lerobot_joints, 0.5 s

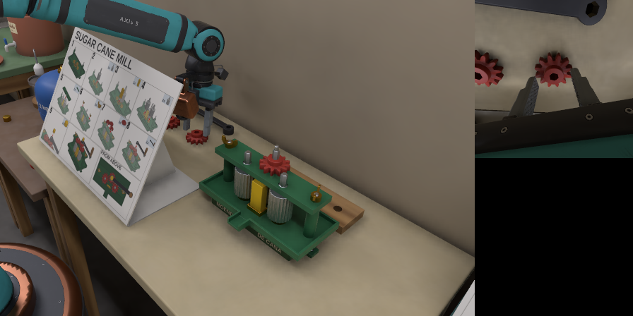R joints 6 6 107 -5 74 148, 661 -83 34, -13 -6 -99, 45 -89 0, 50. Base. Camera 172 -875 591, 51 64 -57, 80 -60 4
{"j1.pos": 6.3, "j2.pos": 5.9, "j3.pos": 106.7, "j4.pos": -4.6, "j5.pos": 74.3, "j6.pos": 148.4, "grip.pos": 45, "forward.pos": 0.0, "left.pos": 0.0, "turn_left.pos": 0.0}

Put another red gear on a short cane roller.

{"j1.pos": 6.3, "j2.pos": 6.0, "j3.pos": 107.1, "j4.pos": -4.7, "j5.pos": 73.7, "j6.pos": 148.4, "grip.pos": 9, "forward.pos": -0.2, "left.pos": -0.2, "turn_left.pos": 0.0}
